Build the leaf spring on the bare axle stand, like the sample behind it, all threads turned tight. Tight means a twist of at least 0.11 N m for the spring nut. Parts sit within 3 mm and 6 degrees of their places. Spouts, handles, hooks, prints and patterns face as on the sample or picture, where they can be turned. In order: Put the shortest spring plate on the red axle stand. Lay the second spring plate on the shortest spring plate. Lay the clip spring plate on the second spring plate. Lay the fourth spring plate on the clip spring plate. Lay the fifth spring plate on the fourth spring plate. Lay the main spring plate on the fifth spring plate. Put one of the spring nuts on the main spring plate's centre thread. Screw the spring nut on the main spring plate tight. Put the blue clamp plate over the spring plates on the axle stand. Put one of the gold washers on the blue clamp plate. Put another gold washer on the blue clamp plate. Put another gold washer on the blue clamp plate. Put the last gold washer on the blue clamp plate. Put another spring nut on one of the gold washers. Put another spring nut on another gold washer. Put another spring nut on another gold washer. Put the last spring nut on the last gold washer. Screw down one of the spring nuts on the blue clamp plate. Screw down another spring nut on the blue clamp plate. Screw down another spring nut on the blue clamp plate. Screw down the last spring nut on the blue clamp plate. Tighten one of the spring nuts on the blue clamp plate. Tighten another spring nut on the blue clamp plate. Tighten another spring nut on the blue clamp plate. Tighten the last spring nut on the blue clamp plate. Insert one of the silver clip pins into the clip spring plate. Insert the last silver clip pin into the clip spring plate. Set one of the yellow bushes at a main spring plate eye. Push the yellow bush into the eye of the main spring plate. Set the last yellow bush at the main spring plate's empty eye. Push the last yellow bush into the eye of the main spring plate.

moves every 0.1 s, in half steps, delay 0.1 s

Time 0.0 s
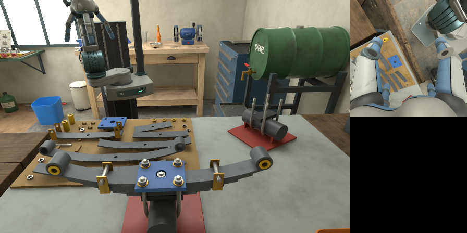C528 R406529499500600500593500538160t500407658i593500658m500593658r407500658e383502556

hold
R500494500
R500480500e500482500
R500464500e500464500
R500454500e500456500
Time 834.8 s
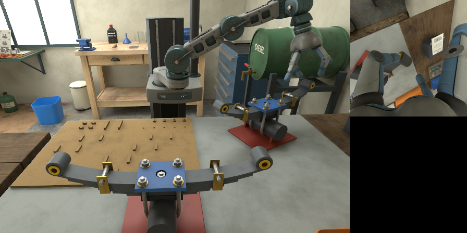C528 R634563462527593475539466415064t500458658i624500638m500541657r376500638e559523498

hold
hold
hold
Re485492495
Re477484494
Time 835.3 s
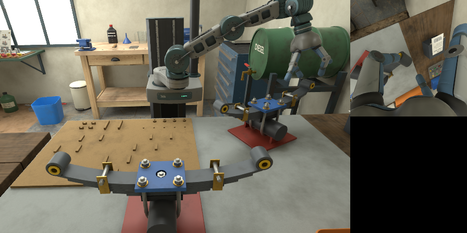C528 R634563462527593475539466415064t500458658i624500638m500541657r376500638e559523498

Re477480494
Re473476491
Re473474491
Re478472492
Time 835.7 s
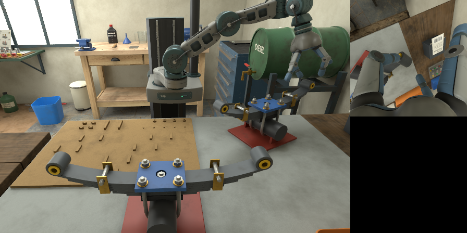C528 R634563462527593475539466415064t500458658i624500638m500541657r376500638e554518497

Re480472494
Re481468496
Re484468498
Re488468500
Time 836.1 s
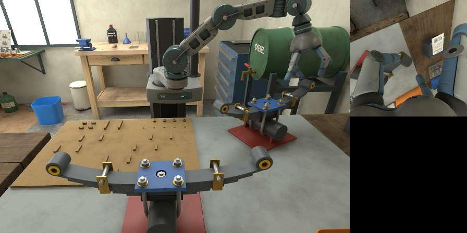C528 R634563462527593475539465415064t500458658i624500638m500541657r376500638e549510496

Re492468503
Re496470505
Re495472508
Re498474511
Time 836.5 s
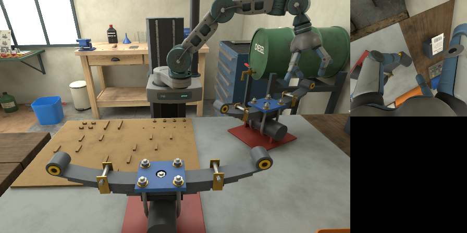C528 R634563462527593475539466415064t500458658i624500638m500541657r376500638e548505497

Re500476514
Re504480517
Re505482518
Re506484520
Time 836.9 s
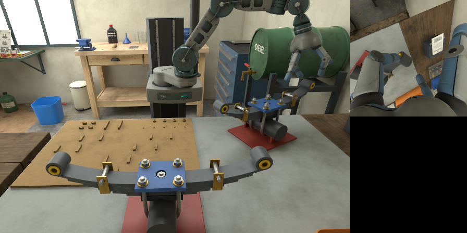C528 R634563462527593475539466415064t500458658i624500638m500541657r376500638e548500500

Re508488523
Re509490525
Re509492525
Re510494527
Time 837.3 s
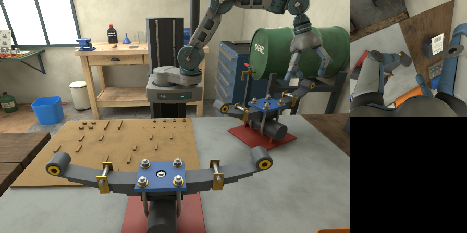C528 R634563462528593475539466415064t500458658i624500638m500541657r376500638e549497504

Re511496528
Re514498529
Re514500529
Rt500496500m500504501e513502527
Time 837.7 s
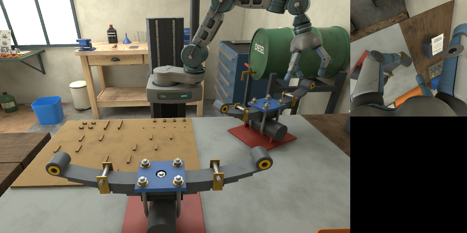C528 R634563462528593475539466415064t500458658i624500638m500541657r376500638e552496510

R498492501498502497500t500487500m500513501
R496482500498502494500
R486466504
R473452510504500500500
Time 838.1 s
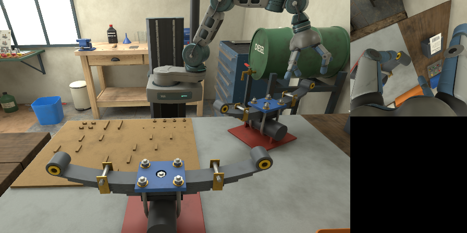C528 R633560463530592474538464415086t500447658i624500638m500552658r376500638e552496514

R454450525510498508500
R433456533516500518500
R424464537521500525500
R424470537523500528500
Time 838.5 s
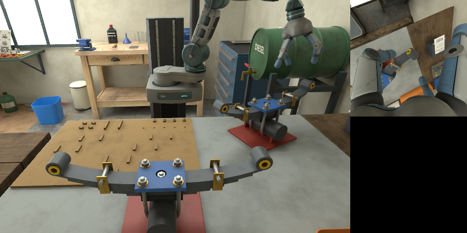C528 R622551469523596482540474412089t500445658i624500638m500554658r376500638e546493516

R435474532522500526500
R448480526518500524500e519508507
R465490516513500520500e529512512
R482498512510500515500e525512503
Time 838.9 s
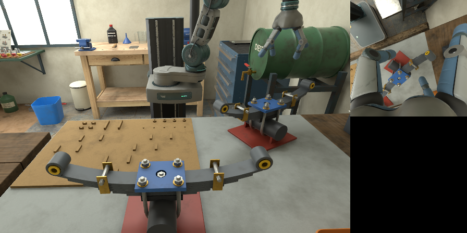C528 R609545475506600496543494410090t500445658i624500638m500554658r376500638e545493516

R489502502506500510500e516508495
hold
hold
hold
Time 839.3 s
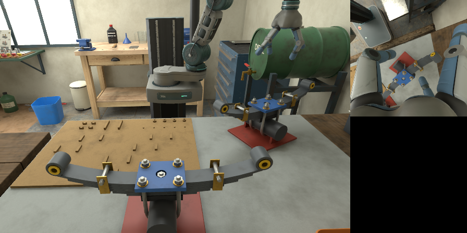C528 R607546476500600500544500410090t500445658i624500638m500554658r376500638e548495516

hold
hold
hold
hold
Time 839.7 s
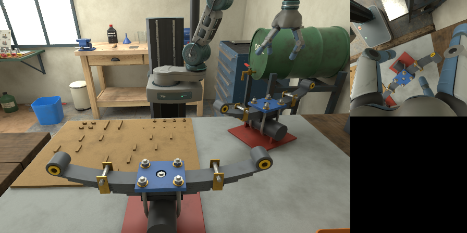C528 R607546476500600500544500410090t500445658i624500638m500554658r376500638e548495516

hold
hold
hold
hold
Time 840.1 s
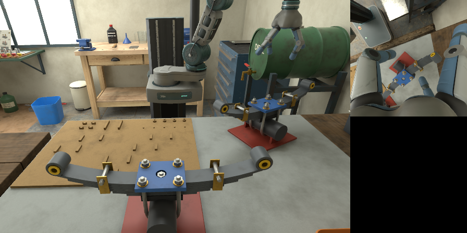C528 R607546476500600500544500410090t500445658i624500638m500554658r376500638e548495516

hold
hold
hold
hold
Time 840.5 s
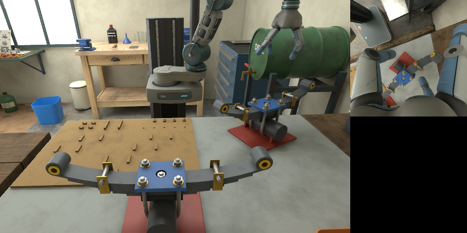C528 R607546476500600500544500410090t500445658i624500638m500554658r376500638e548495516

done
